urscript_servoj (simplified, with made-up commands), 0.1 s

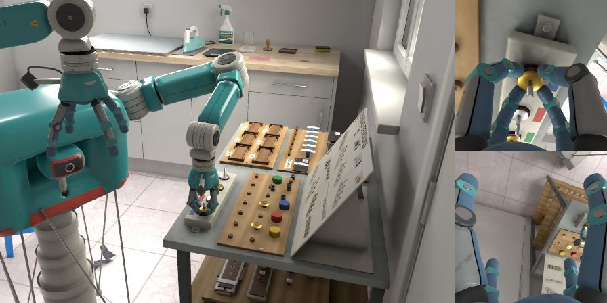R joints 142 42 -101 71 139 -99 -35, 438 -88 1157, 0 0 -100, 0 100 0, 126, tips 0 -73 123, 72 0 123, 0 72 123, -72 0 123. L joints 104 68 -99 121 -79 69 -26, 404 234 841, -1 0 -100, -8 -100 0, 23, tips 0 18 123, 19 0 122, 0 -19 123, -18 0 122. Torso joints 320. Base. Camera 1072 -431 1450, -60 68 -42, 75 67 2
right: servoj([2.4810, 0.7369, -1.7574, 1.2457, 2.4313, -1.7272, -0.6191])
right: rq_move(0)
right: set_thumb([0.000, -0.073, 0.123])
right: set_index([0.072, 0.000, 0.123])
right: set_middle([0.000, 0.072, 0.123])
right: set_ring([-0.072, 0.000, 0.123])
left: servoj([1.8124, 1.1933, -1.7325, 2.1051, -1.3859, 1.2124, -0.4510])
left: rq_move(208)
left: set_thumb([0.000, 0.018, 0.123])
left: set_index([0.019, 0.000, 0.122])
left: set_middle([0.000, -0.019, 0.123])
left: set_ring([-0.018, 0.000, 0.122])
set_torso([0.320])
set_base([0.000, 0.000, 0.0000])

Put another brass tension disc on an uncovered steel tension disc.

left: servoj([1.8217, 1.1997, -1.7258, 2.1068, -1.3738, 1.2225, -0.4546])
left: rq_move(204)
left: set_thumb([0.000, 0.019, 0.123])
left: set_index([0.021, 0.000, 0.122])
left: set_middle([0.000, -0.020, 0.123])
left: set_ring([-0.020, 0.000, 0.122])
